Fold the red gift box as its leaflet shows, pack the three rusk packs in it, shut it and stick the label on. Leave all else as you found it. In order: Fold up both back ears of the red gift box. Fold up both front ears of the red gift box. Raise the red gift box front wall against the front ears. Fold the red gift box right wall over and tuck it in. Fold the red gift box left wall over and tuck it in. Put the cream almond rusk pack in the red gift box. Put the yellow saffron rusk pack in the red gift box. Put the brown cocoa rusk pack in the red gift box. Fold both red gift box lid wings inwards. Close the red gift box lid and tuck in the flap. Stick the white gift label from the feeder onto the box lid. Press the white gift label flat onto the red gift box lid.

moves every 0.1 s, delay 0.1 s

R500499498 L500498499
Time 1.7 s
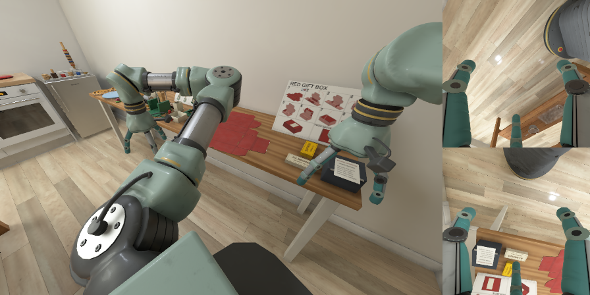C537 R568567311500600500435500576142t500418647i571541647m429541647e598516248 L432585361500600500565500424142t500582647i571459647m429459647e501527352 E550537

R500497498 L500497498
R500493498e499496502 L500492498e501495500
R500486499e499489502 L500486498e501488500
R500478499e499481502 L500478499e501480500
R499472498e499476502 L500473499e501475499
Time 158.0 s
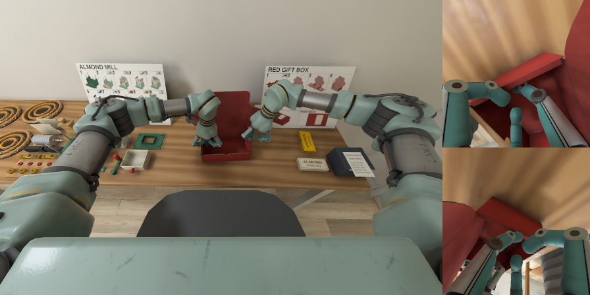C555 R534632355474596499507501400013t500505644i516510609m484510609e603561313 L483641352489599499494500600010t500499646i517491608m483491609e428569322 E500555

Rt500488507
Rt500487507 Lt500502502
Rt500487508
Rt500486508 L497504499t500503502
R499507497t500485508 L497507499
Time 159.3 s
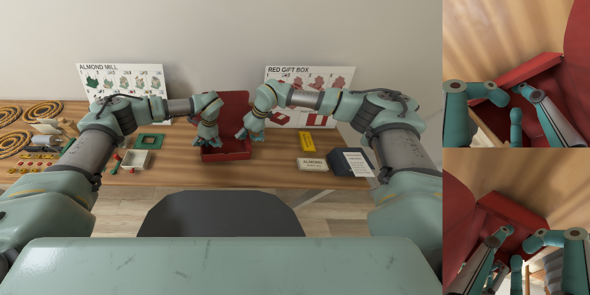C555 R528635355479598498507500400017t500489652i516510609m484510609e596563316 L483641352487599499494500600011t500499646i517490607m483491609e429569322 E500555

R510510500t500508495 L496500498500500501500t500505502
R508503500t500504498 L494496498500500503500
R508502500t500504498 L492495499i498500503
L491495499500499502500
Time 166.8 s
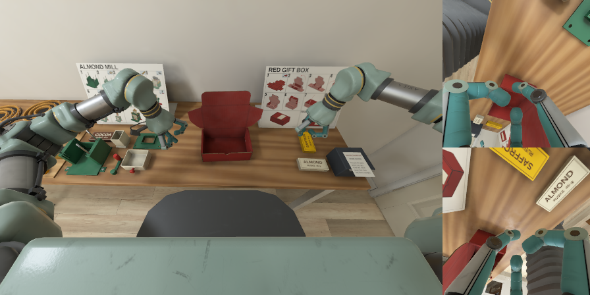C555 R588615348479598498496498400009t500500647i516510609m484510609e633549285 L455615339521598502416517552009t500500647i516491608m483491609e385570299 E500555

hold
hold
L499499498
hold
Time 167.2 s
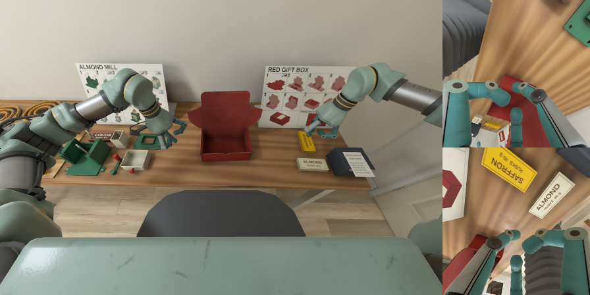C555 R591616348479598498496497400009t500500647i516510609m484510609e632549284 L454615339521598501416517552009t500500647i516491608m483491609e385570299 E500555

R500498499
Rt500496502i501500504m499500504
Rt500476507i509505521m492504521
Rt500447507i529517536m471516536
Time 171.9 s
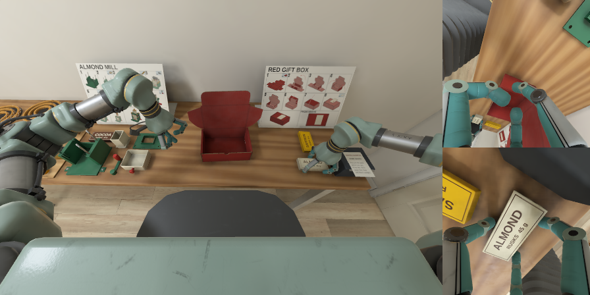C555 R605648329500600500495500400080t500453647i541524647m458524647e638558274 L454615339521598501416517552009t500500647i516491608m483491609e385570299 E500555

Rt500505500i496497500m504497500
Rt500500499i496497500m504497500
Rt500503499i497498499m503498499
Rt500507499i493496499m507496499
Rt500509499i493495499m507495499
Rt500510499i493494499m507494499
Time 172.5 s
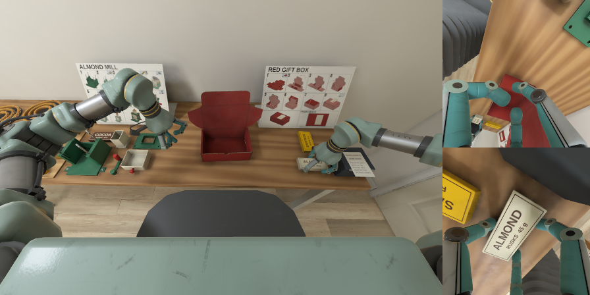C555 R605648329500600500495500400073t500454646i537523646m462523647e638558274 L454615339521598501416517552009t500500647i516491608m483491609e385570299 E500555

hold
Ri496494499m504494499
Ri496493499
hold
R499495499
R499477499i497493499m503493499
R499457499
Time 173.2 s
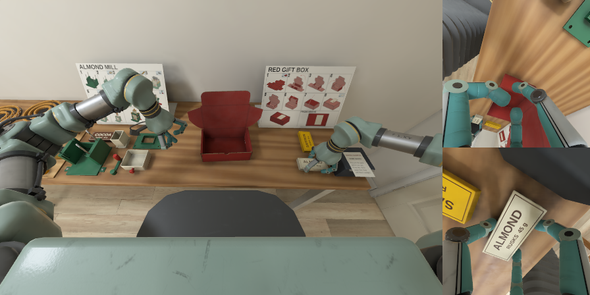C555 R605648329500600500495500400070t500455647i535522647m465522647e638558274 L454615339521598501416517552009t500500647i516491608m483491609e385570299 E500555

R499441500
R496438500
R481443503
R463453507500499500500
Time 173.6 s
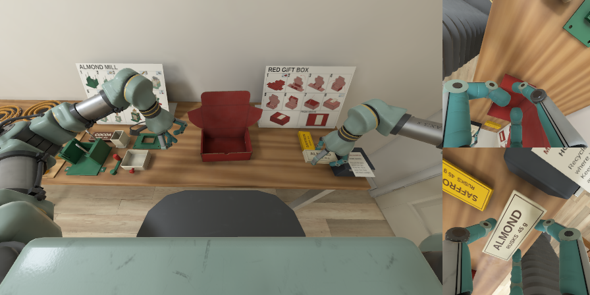C555 R604627329500600500495500400070t500454647i535521647m465522647e640551270 L454615339521598501416517552009t500500647i516491608m483491609e385570299 E500555

R444470513500498500500i498493499m502493499
R432485516
R425496517499498500500e466499559
R423499517499498500500e459499559
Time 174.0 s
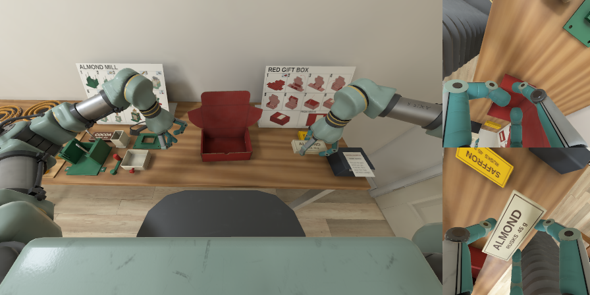C555 R586619333500600500497500400070t500454647i536521646m464521647e635549280 L454615339520598501416517552009t500500647i516491608m483491609e385570299 E500555

R424498517500497500500
R424498517
R424498516500498500500
R424498517500498501500
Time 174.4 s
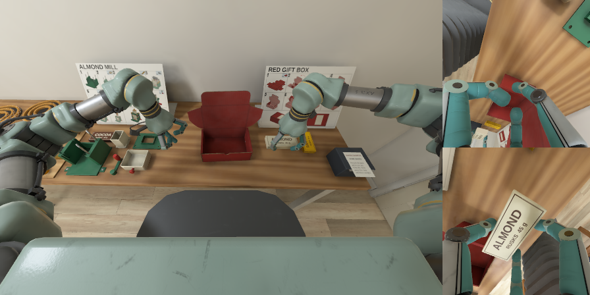C555 R556619340501600499500499400070t500454647i536521646m464521647e615549305 L455615339521598501416517552009t500500647i516491608m483491609e385570299 E500555

R424498517
R424498517501498501500
R424498516501498500500
R426500516501497500500
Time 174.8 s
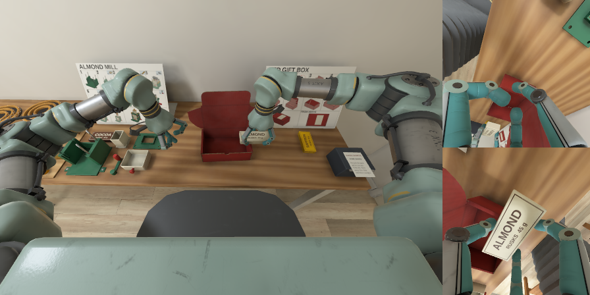C555 R529619346500600499502499400070t500454647i536521646m464521647e593550319 L455615339521598501416517552009t500500647i516491608m483491609e385570299 E500555

R432507515
R441517513500498501500
R461532508
R481544503
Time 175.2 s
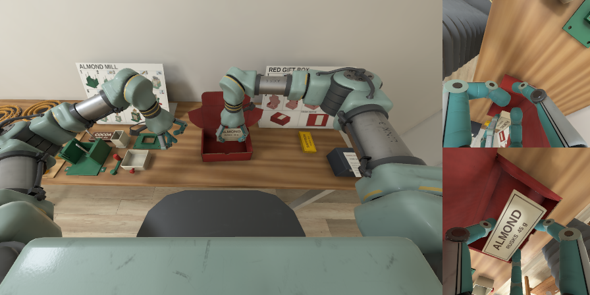C555 R507624351500600499505499400070t500454647i536521646m464521647e572555325 L455615339521598501416517552009t500500647i516491608m483491609e386570299 E500555

R497552500501500500500
R502551499
R502543498
R501532499
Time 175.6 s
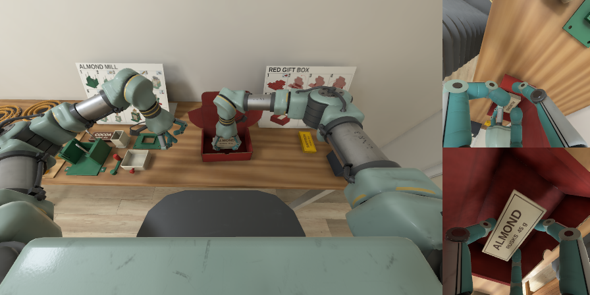C555 R506642351500600499505499400070t500454647i536521646m464521647e568566324 L455615339521598501416517552009t500500647i516491608m483491609e385570299 E500555

R501518499
R501507499
hold
hold
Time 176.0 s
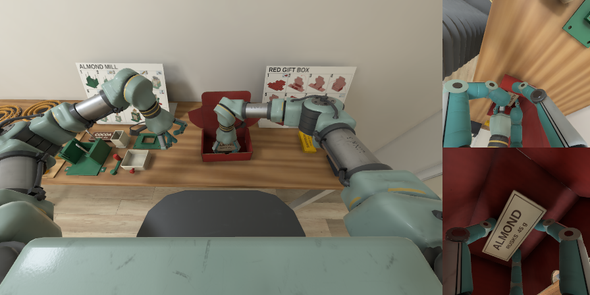C555 R506647351500600500505500400070t500454647i536521646m464521646e568570324 L455615339521598501416517552009t500500647i516491608m483491609e386570299 E500555

hold
hold
hold
R502498498
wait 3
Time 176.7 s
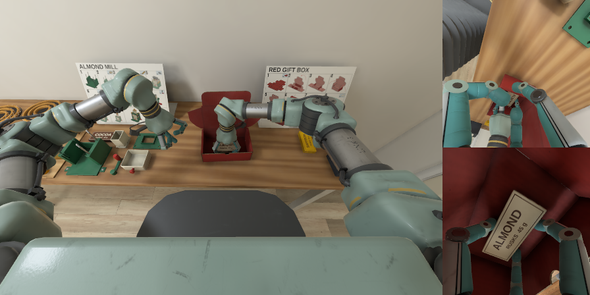C555 R506647351500600500505500400070t500454647i536521646m464521646e569570324 L455615339521598501416517552009t500500647i516491608m483491609e386570299 E500555

Rt500507499i498495499m501495499
Rt500502500i499498500m500498500
Rt500499500i501500500m499500500
Rt500498500i502501500m498501500
Rt500497500i504502500m497502500
Rm497502500
hold
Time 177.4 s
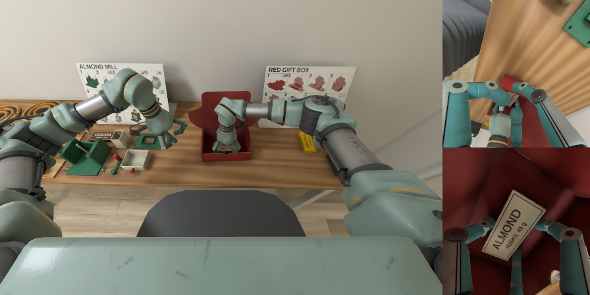C555 R506647351500600500505500400076t500450647i538523646m462523646e569569324 L455615339521598501416517552009t500500647i516491608m483491609e386570299 E500555

Rt500501500i503501500m497502500
Rt500502500m497501500
hold
R501496499
R501480499
R501461499
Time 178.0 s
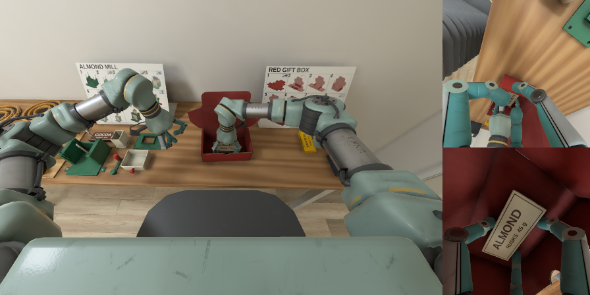C555 R506647351500600500505500400080t500451647i541524646m459524646e569569324 L455615339521598501416517552009t500500647i516491608m483491609e386570299 E500555

R501447500
R504444499500499500500
R516450498500494500500
R532457498500488500500
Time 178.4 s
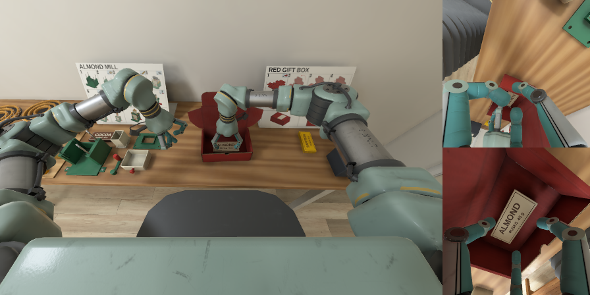C555 R506632351500600500505500400080t500452647i541524646m459524646e571560325 L455615339521598501416517552009t500500647i516491608m483491609e386570299 E500555

R553472498500481500500
R567484497499475500500
R576494497499472500500
R578496496499470500500
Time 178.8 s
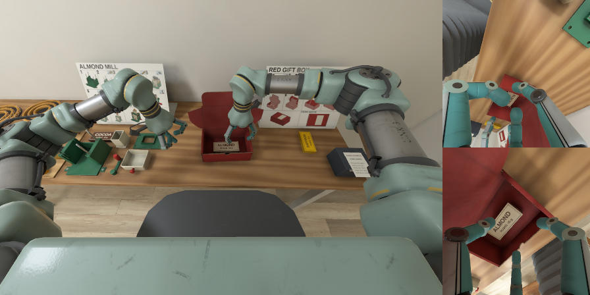C555 R525621351500600500529500404080t500452647i541524646m459524646e591549320 L455615339521598501416517552009t500500647i516491608m483491609e386570299 E500555

R578496497500470500500
R577496496500470500500
R577496498500470500500
R577497499500470500500
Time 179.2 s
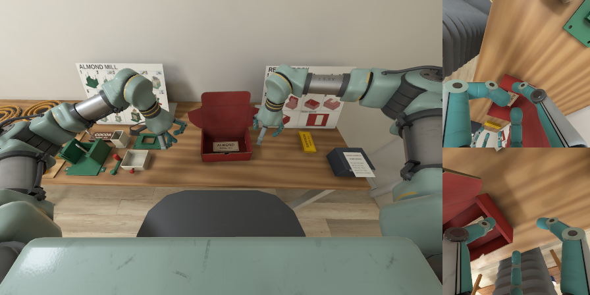C555 R548620351500600500558500418080t500452647i541524646m459524646e606546312 L455615339521598501416517552009t500500647i516491608m483491609e385570299 E500555

R577497503500470500500
R577499508500470500500
R575499514500470500500
R574501520500470500500
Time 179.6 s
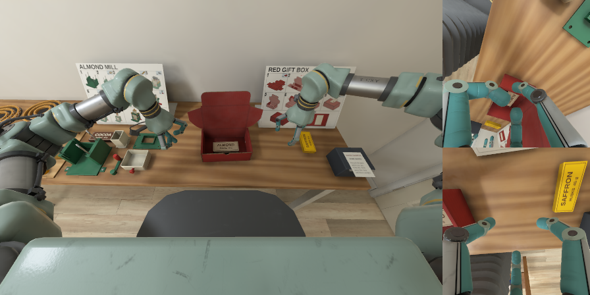C555 R575619352500600500583500444080t500452647i541524646m459524646e620543300 L454615339521598501416517552009t500500647i516491608m483491609e385570299 E500555

R572502523500470499500
R569506524500471499500
R558521520501476499500
R543535515501482500500
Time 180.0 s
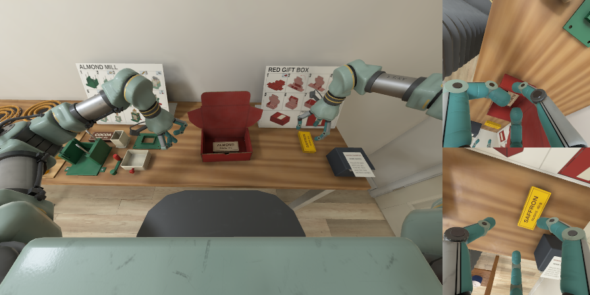C555 R604621361500600499598500480080t500452647i541524646m459524646e624544296 L454615339521598501416517552009t500500647i516491608m483491609e385570299 E500555

R524532507500489500500
R510517502
hold
R498498498501500499500
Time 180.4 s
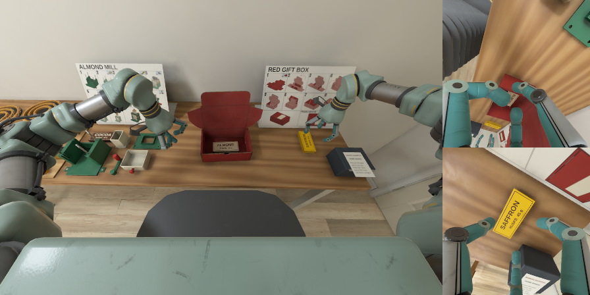C555 R613631364499600499600501493080t500452647i541524646m459524646e622549297 L454615339520598501416517552009t500500647i516491608m483491609e385570299 E500555

hold
hold
hold
hold
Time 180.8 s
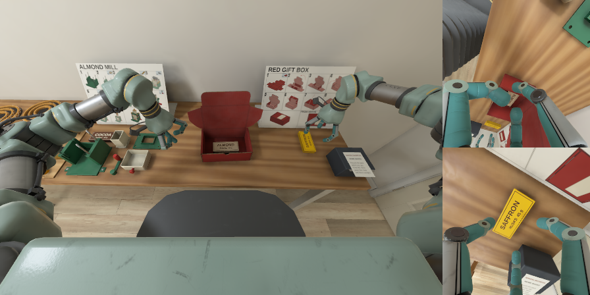C555 R613631364500600500600500493080t500452647i541524646m459524646e623549297 L454615339521598501416517552009t500500647i516491608m483491609e385570299 E500555

hold
R498499499
R497498499
hold
hold
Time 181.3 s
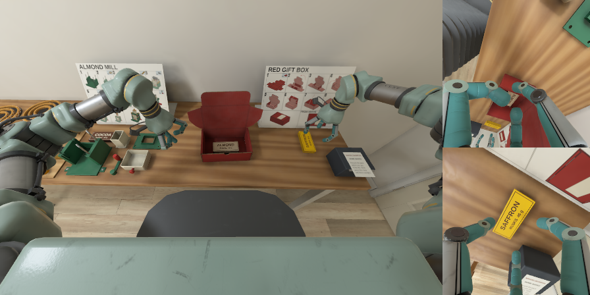C555 R612631364500600500600500493080t500452647i541524646m459524646e623549297 L454615339521598501416517552009t500500647i516491608m483491609e385570299 E500555

hold
R499513499t500496499i504502500m496502500
R499527499t500492500i508505500m492504500
R499538498
R500536499
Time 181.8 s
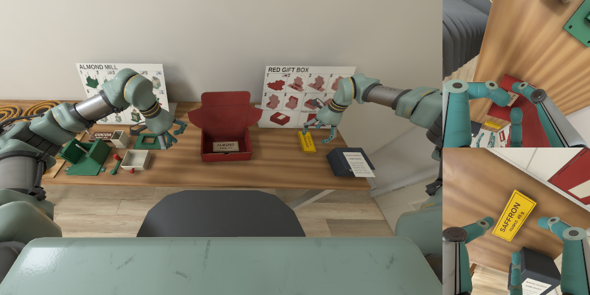C555 R612635364500600500600500493088t500448647i544526647m455526647e622552298 L454615339521598501416517552009t500500647i516491608m483491609e385570299 E500555

R500530499i502501500
R500523499
R499513498
hold
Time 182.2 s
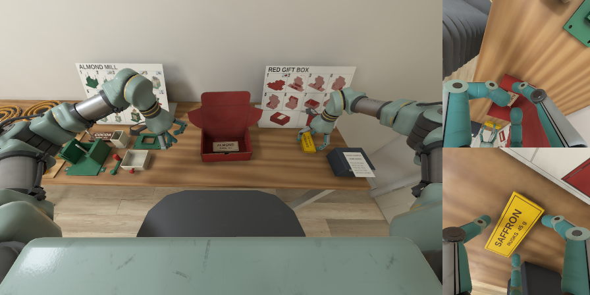C555 R612648364500600500600500493097t500444647i549528647m451528646e619559300 L454615339521598501416517552009t500500647i516491608m483491609e385570299 E500555

hold
hold
Rt500504500i496498500m504498500
Rt500505500i496497500m505498500
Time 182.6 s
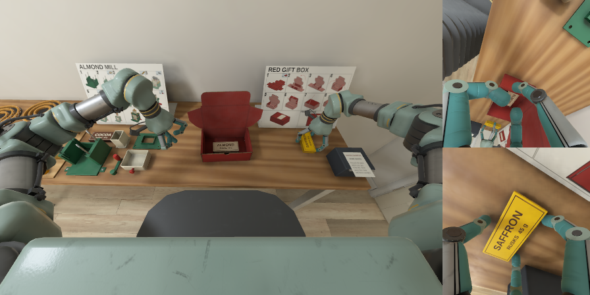C555 R612648364500600500600500493096t500444647i548528647m451528646e619560300 L454615339521598501416517552009t500500647i516491608m483491609e385570299 E500555

Ri496497500m505498500
Rt500503500i496497500m505497500
Ri496498500m504497500
Rt500504500i496498500m504497500
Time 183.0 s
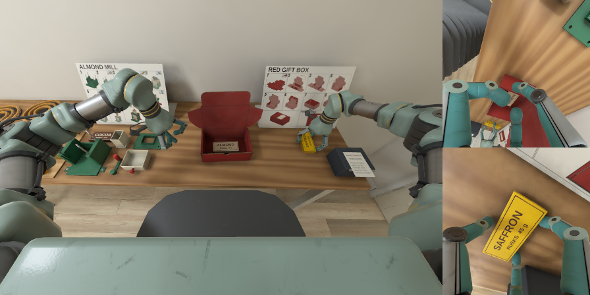C555 R612648364500600500600500493084t500449647i543525647m458525646e619560300 L454615339521598501416517552009t500500647i516491608m483491609e385570299 E500555

Rt500504500i496498500m504497500
Rt500504500i496498500m504498500
Rt500505500i496498500m504498500
Rt500500499i496497500m504498500
Ri496497500m499500500
